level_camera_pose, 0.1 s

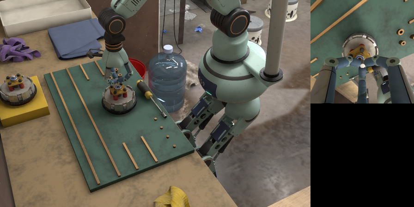R -143 810 1023, 0 100 1, 58 0 82, 9, tips 0 -12 132, 12 6 133, -10 6 132. Base. Camera 940, 0 67 74, 100 0 0
R464702506500600501558500582009t500500500i500500500m500500500 B500500500

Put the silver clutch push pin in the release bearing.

R465703504500600500558500582000t500504498i491496494m506498497
